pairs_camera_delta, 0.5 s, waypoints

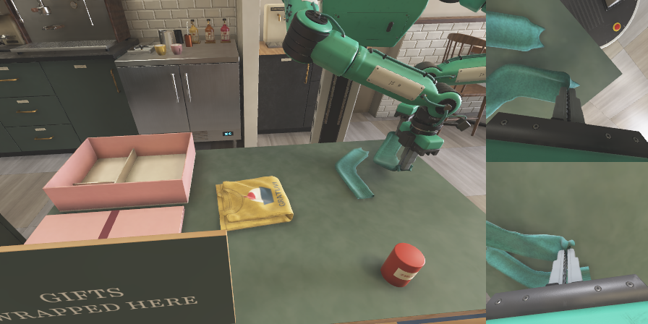R 498 8 712, 1 79 61, 8 61 -79, 4. L 587 -112 864, 3 79 61, 79 -39 47, 2. Base. Camera 541, -2 -79 -61

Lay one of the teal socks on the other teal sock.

R: position x=-143 y=+2 z=-6 rotation rx=+0.4 ry=-1.9 rz=-1.2 grip=+1 | L: position x=-148 y=-1 z=+0 rotation rx=+0.2 ry=-2.6 rz=-1.8 grip=+1 | base forward=+0 left=+0 turn_left=+0.0
